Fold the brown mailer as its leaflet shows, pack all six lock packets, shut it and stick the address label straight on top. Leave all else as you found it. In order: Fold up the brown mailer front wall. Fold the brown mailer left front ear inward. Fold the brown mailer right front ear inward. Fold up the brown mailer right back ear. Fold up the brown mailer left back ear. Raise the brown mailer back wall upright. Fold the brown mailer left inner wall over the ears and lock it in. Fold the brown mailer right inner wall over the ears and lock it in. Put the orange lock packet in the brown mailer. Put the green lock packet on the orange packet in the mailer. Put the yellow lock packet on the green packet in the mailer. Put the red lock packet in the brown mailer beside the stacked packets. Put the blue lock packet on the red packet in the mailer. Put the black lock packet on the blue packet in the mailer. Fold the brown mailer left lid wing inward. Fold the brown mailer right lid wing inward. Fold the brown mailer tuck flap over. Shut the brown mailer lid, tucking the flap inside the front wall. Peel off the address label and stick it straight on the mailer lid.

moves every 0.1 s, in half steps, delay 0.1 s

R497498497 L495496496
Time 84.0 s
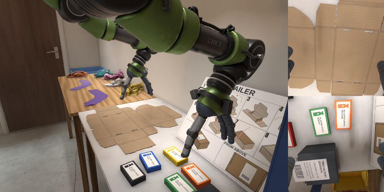C519 R544569350500600500589500546126t500425646i512574647m488574647e490483315 L492569453500600500411500454126t500575645i512426647m488426647e441479417

hold
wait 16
R497498497501504498500 L497496497500498500500t500499500i500501500m500501500
R503506503504518488500 L499496494497482497500t500491500i500509500m500509500
R511514506508536478500 L503496493495464493500t500488500i500512500m500512500
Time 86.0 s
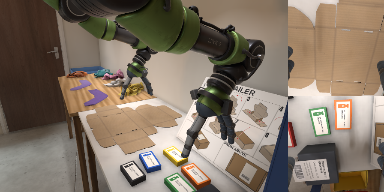C519 R544569350500600500589500546126t500425646i512574647m488574647e490483315 L492569453500600500411500454126t500575645i512426647m488426647e442478417

R514520509510552472500 L505496491492450491500t500489500i500511500m500511500
R512516510512560469500 L506496489490444490500t500489500i500511500m500511500
R508512509513564472500 L507496488490442490500t500489500i500511500m500511500
R502506507516566474500 L507496485490442490500t500489500i500511500m500511500
R497502503518568478500 L507494482490442490500t500489500i500511500m500511500
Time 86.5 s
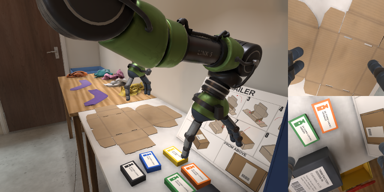C519 R547573352517598503597483516126t500425646i512574647m488574647e482492309 L494569452505600496429501430097t500558646i512444647m488444647e439480419

R492496501519568482500 L508492478489442491500t500489497i500511496m500511496
R484490500520568488500 L507490472489442491500t500489493i500511492m500511492
R477484500522568492500 L506486467489442488500t500488487i500513486m500513486
R472480500524568496500 L507486459489442488500t500488486i500512487m500512487
R467476499527568499500 L508484452489442488500t500489490i500511491m500511491
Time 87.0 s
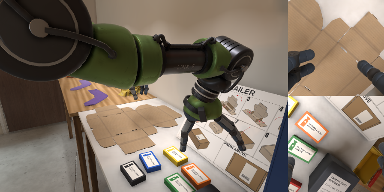C519 R546572353530595503591473468126t500425646i512574647m488574647e471501302 L496568448514599493462499408060t500540639i512462639m488462639e430489416

R460472499529566503500 L509484448490442490500t500498500i500500499m500500499
R454468499529566505500 L508484442490442490500t500492496i500506497m500506497
R450462501530564511500 L511484439489442488500t500498499i500503500m500503500
R445458502531562515500 L510482436489442488500t500495497i500507497m500507497
R441452503535560518500 L510482436489442488500t500499500i500500501m500500501
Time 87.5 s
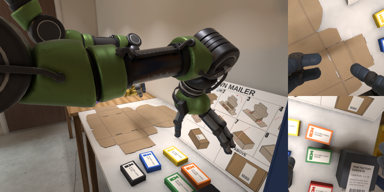C519 R538567353530595506567483427126t500425646i512574647m488574647e458508294 L499565438523597494500494400038t500528629i512473630m488473630e418500406

R439450505535556520500 L509484438488446490500i500500501m500500501
R453460504526540516500 L505488453491460492500i500499501m500499501
R473476501515524510500 L503492471
hold
hold
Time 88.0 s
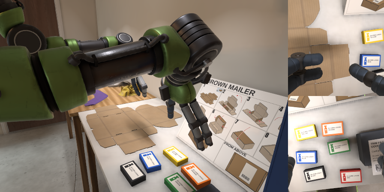C519 R528558354523596516539505408126t500425646i512574647m488574647e447511287 L500563428530595496531487406036t500527629i512474631m488474631e408507396

hold
hold
hold
hold
R495498496 L495498496
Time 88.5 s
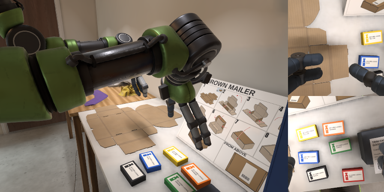C519 R528558355523596516538507408126t500425646i512574647m488574647e447512287 L501563428530595496532486406036t500527629i512474631m488474631e408507396

R495498496 L495498496
hold
hold
hold
B501502501
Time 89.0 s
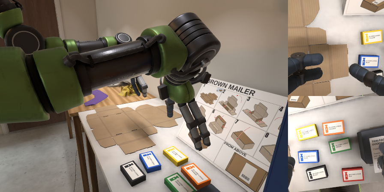C519 R528558354523596516538507408126t500425646i512574647m488574647e446512287 L500563428530595496532486406036t500527629i512474631m488474631e408507396

B503510502
B505521504
B508533506
B511542509
B513551510
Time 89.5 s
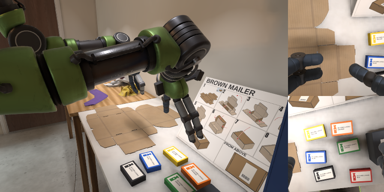C519 R525558365522596517539507408126t500425646i512574647m488574647e445512295 L497562438530595497533487407036t500527629i512474631m488474631e405507404

B515557512
B516562512
B516564513
B516565513
B516563513
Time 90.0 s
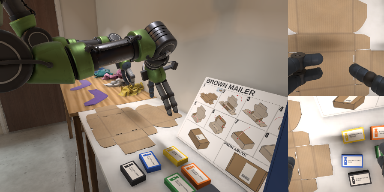C519 R515558403522596517543507410126t500425646i512574647m488574647e439512328 L484563475530595498538486408036t500527629i512474631m488474631e394507434

B515559512
R499498499 L499498499 B513553511
B511545509
B510536507
B507526505
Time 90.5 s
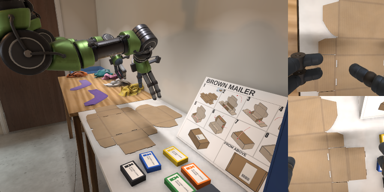C519 R504558437521596518547506412126t500425646i512574647m488574647e431512359 L470563508531595499541486410036t500527629i512474631m488474631e382507464

B504515503
hold
hold
hold
hold
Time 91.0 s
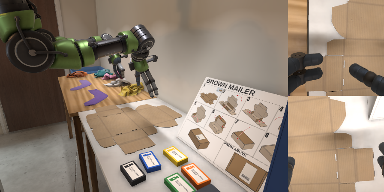C519 R503558442521596518547507412126t500425646i512574647m488574647e429512367 L468562512531595500542486410036t500527629i512474631m488474631e379507471

hold
hold
R496502501 L497502500
R499514499e501514501 L499514499e501514501
R499532496e501532501 L499530496e501532501
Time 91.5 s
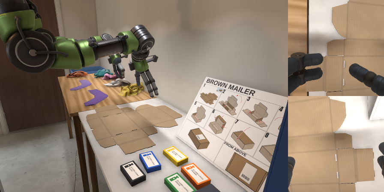C519 R503558443521596518547506412126t500425646i512574647m488574647e429512367 L468563513531595499542486410036t500527629i512474631m488474631e379507471

R499552496e501548501 L499550496e503548503
R500564497e501556501 L499564499e503554503
R499566499e501556501 L499566499e503556503
R499560499e501556501 L499560501e503556503
R499556499e501556501 L499556499e501556501
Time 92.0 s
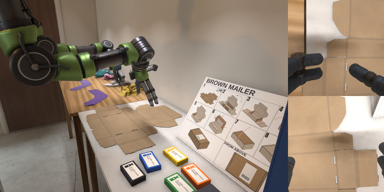C519 R503569443521596518547507412126t500425646i512574647m488574647e429520367 L468574513530595499542486410036t500527629i512474631m488474631e379515471

R499550499e503556503 L499550499e501556501
R499536499e503550503 L499536499e501550501
hold
L499506499
hold
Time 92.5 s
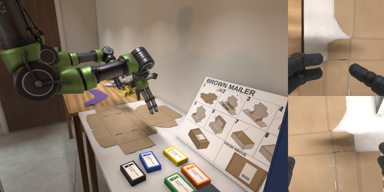C519 R503577443521596518547507412126t500425646i512574647m488574647e429530367 L468581513531595500542486410036t500527629i512474631m488474631e379526471

hold
R501538501 L500538500
R506576503500498500500 L501576501500498500500
R508610506 L504608504
R511618506 L503616506501496499500
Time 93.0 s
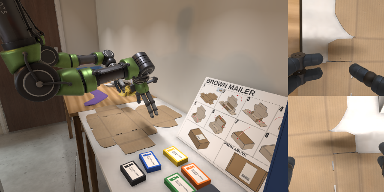C519 R503584443521596518548506412126t500425646i512574647m488574647e429530367 L468588513530595499542486410036t500527629i512474631m488474631e379526472

R507610504501498499500 L501606504
R503592500501498499500 L497592500
R497574497 L496572499
R494562497 L493560496
R494542497 L494540497
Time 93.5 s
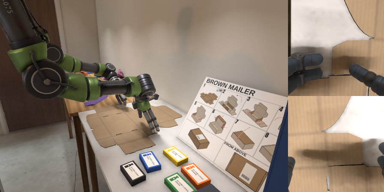C519 R505603444521596519549507413126t500425646i512574647m488574647e433530369 L468607514531595500543486411036t500527629i512474631m488474631e384524476

hold
hold
hold
hold
R487500493 L487500493m500499501
R477500489 L475500489
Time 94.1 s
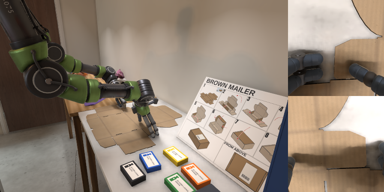C519 R504607444521596519549506413126t500425646i512574647m488574647e433529370 L468611514531595501543487411035t500527629i512474631m488475630e385522477

R475500489501498501500 L469500486500498500500m500498501
R479500490501496501500 L469500483500496500500
R486500492501492501500 L465500479500492500500
R490500490500488500500 L459500473500488500500
R490500490500486500500m500498501 L453502468499484501500
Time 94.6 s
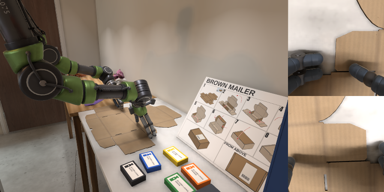C519 R501607442520596519551507414126t500425646i512574647m488575646e431530368 L464611512531595502545487412036t500527629i512474631m488474630e380525473

R489500489500486500500 L452502466500484500500
R490500490501488501500 L458500469500486500500
R487496493501490501500 L466496475
R475478500494494506500 L476470476504502501500m500498502
R456460507487498513500 L480442472510516501500
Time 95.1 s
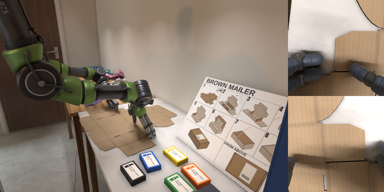C519 R499607441519596521558506419126t500425646i512574647m488574647e430530368 L455611506530595504553487416036t500527629i512474631m488474630e370530464

R425462510477500520500 L470438448524542504500m500500501
R401482509472502523500m500501500 L449452421535564507500m500501499
R397508504472502523500 L435470398547582510500
R412526503477502520500 L425478388551590511500m500501499
R442540501486500514500 L422482386552592510500
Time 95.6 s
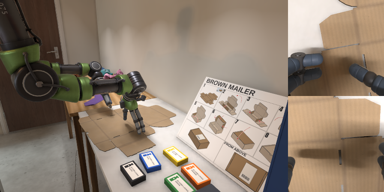C519 R485603442508599508558502419126t500425646i512574647m488574647e427531368 L448602496530595512528503404036t500527629i512474631m488473631e360532454

R469546500 L421484384551592511500
R489536500 L419486383551592511500
R494522500499500501500 L419486383552592513500
Rm500498500 L419490386552594513500
R497514497 L425496394551590511500
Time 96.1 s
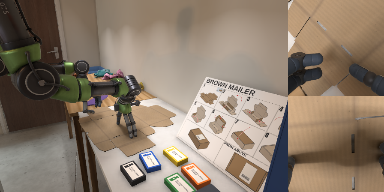C519 R478609442502600501558500418126t500425646i512575646m488576646e427530369 L433599473535590526466538414036t500527629i512474631m488474631e340531444

Rm500497501 L439526414537572511500
Ri500498501m500496501 L453554436521550510500
L472554463508526508500
Rm500496502
Ri500497501m500495502 L496514493500504503500
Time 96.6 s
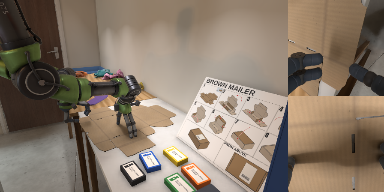C519 R478609442501600501558500418126t500425646i512575646m488576645e428530369 L422604457541586530431551449036t500527629i512474631m488474631e327528449

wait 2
Rm500494503 L500500500
Ri500497502
hold
Ri500496502m500493503 L501500501
L503500503
hold
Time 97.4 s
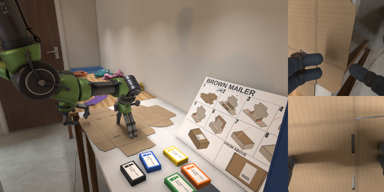C519 R478609442502600501558500418126t500425645i512575647m488575646e428530369 L421606456541587529429550450036t500527629i512474631m488474631e328528450

hold
Rm500493502
Ri500496501
Rm500492502
Rm500492503
R496518499 L503516503
R496524499 L506546508500502500500
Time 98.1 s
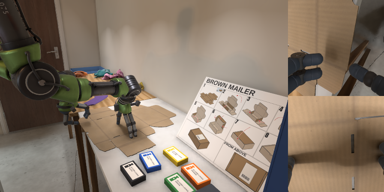C519 R478609442502600501558500418126t500424645i512574646m488575646e428530369 L422606456541587529429550450036t500527629i512474631m488474631e328528450

R496528499 L514558514
L525548523
R497528497i500495502m500491504 L530520521
Rm500490504 L524494518497500503500
L514474511496500504500
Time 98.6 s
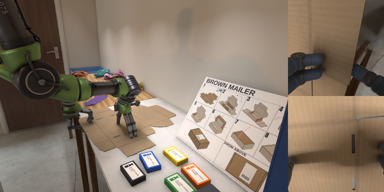C519 R478609442502600501558500418126t500425645i512575646m488576646e428530370 L425614459541587529429550451036t500527629i512474631m488474631e333530449

R497528497 L511460508496500507500
Rt500501501m500489504 L517452508493500510500
Ri500494503 L525444511492500514500
L538440516
L551440520
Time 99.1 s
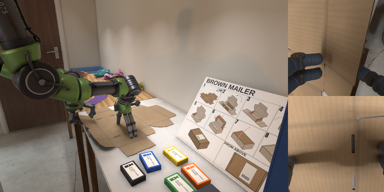C519 R478609442502600501558500418126t500425646i512575646m488575646e428530370 L427606461536590525426544449039t500530631i512474631m488474631e336530448

Rm500488504 L564446524499500501500t500496498
L572456527t500495498
L576472531t500494498
Ri500494502m500488504 L579488537t500494498
L578504538t500493498
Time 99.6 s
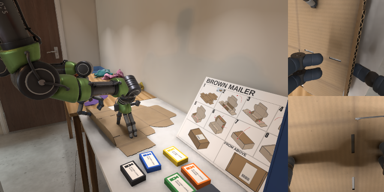C519 R478609442502600501557500418126t500424646i512574647m488575646e428530370 L438597465535591524425542448039t500529630i512474631m488474631e346532448

Rm500487504 L572520538t500494498
Rt500502500i500494502 L562532537
L552540532
Ri500494502m500487505 L538536527
L527526518
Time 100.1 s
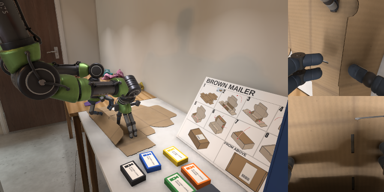C519 R478609442502600501557499418126t500424645i512574647m488575646e428530370 L450601471534591524425541448034t500525627i512474631m488474631e360532450

Lt500499502
Lt500500504
Rt500503502m500486505 Lt500501505
Lt500502506
hold
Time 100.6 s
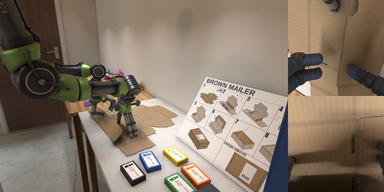C519 R478609443503600501556499417126t500424645i512574647m488575647e428530370 L451602472534591523425541448033t500524626i512474631m488474631e363532451

Rm500486504 Lt500503506
Rt500504502 L503502500t500513509i500491503m500492503
L483482486t500525519i500483514m500483514
L459468470t500526520i500487514m500487514
Rm500485505 L436468459504498496500t500519514
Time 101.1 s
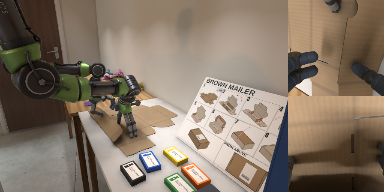C519 R478609443502600501556499417126t500424645i512574647m488575646e428530370 L450600471534591523425541448058t500537640i512462640m488462640e362532451

L426468458506500494500t500505506i500496504m500497504
Rt500505502 L425472459504500493500i500497502
L431462473503494492500t500496498
L438446492500484486500t500496497
Rt500505502 L451442504490462482500
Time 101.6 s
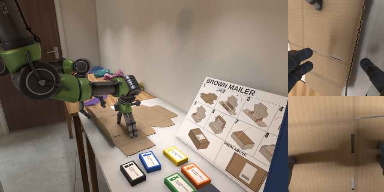C519 R478609443502600501556499417126t500424645i512574646m488575646e428530370 L436593464537589526428546448074t500547648i512456646m488456646e345532448

L462454507473432476500t500499498
L473474507459406473500
Rt500505502m500484505 L476490504449392472500
Rt500506502 L477496503443386472500
L476500501442384470500
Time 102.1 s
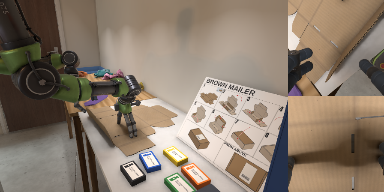C519 R478609443502600501556499417126t500424645i512574646m488575646e428530370 L429586465538588527472539412072t500545645i512456647m488456646e331529444

L476500501442384470500
Rm500483505 L475502503443384469500
L473502501443384469500
L472504503443384469500
Rt500506503 L472504503443384469500
